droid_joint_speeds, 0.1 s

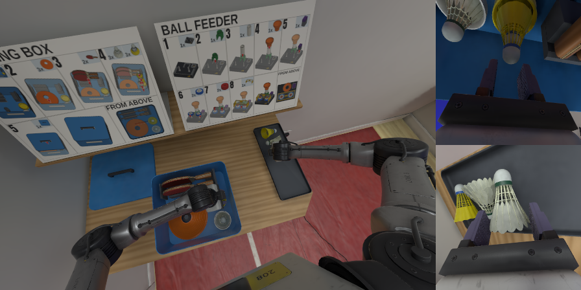R joints 39 61 -88 102 24 -66 -12, 392 -421 870, 26 -36 -89, -93 14 -33, 64. L joints 35 22 -86 113 41 -69 -10, 272 -54 932, -6 -42 -91, 99 -13 0, 36. Torso joints 529. Base. Head -21 67. Camera 215 -21 1655, 37 -14 -92, -35 -94 0

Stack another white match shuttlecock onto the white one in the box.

[0.07, 0.32, 0.28, 0.58, 0.59, -0.10, 0.38, 0.34, 0.09, 0.20, 0.12, 0.49, 0.02, -0.07, 0.21, 0.62, -0.002, 0.000, 0.000, 0.00, 0.00, 0.00]
